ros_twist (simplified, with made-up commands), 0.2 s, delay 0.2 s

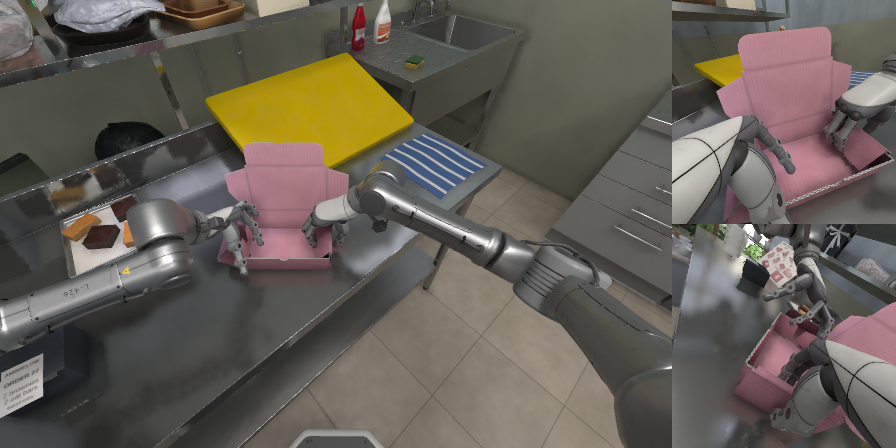R 590 27 882, 1 9 -100, 7 99 9, 37, tips 15 27 134, 26 79 135, 8 81 136, -11 46 60. L 550 189 927, -5 -46 -89, -100 0 5, 104, tips 6 30 124, 24 -54 133, 7 -143 112, -11 -143 108. Base. Head 0 49. Camera 133 1 1476, 66 0 -75, 0 -100 0

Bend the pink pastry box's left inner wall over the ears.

right_twist: {linear: {x: 0.000, y: 0.000, z: 0.000}, angular: {x: 0.00, y: 0.00, z: 0.00}}
right_gripper: {position: 0.036}
right_thumb: {thumb_x: 0.000, thumb_y: 0.000, thumb_z: 0.000}
right_index: {index_x: 0.000, index_y: 0.000, index_z: 0.000}
right_middle: {middle_x: 0.000, middle_y: 0.000, middle_z: 0.000}
right_ring: {ring_x: 0.000, ring_y: 0.000, ring_z: 0.000}
left_twist: {linear: {x: -0.022, y: 0.100, z: 0.003}, angular: {x: -0.08, y: -0.01, z: 0.03}}
left_gripper: {position: 0.104}
left_thumb: {thumb_x: 0.000, thumb_y: 0.000, thumb_z: 0.000}
left_index: {index_x: 0.000, index_y: 0.000, index_z: 0.000}
left_middle: {middle_x: 0.000, middle_y: 0.000, middle_z: 0.000}
left_ring: {ring_x: 0.000, ring_y: 0.000, ring_z: 0.000}
cmd_vel: {linear: {x: 0.000, y: 0.000}, angular: {z: 0.00}}
head: {pan: 0.00, tilt: 0.00}
